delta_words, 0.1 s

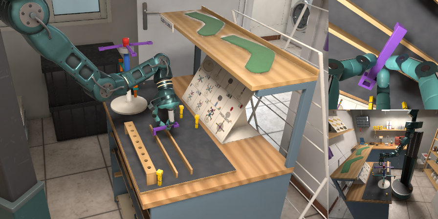R 12 726 1120, 0 100 1, -39 0 92, 12, tips 0 -19 152, 10 6 152, -11 6 151. Base. Camera 834, 0 51 86, 100 -1 0

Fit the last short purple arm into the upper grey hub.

R left 9 up 43 away 37 ccw 10 close 12t500506497i498496498m501497499 B500500500
